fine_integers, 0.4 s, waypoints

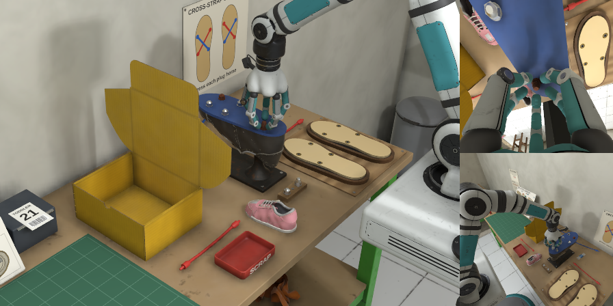R 578 -14 1018, 0 0 -100, -97 -26 0, 32, tips 0 -24 146, 23 -7 146, 14 19 147, -14 19 147, -23 -8 147. Base. Camera -311 1224 1906, 52 -65 -55, -77 -64 3
57763,-1439,101755,24904,-19126,-15,3160,0,-2365,14632,2277,-746,14646,1404,1926,14693,-1401,1938,14689,-2257,-761,14658,0,0,0

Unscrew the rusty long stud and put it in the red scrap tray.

57733,-1444,101081,24268,-19952,28,3176,0,-2390,14670,2296,-787,14683,1416,1961,14707,-1414,1972,14703,-2287,-780,14673,1,0,0
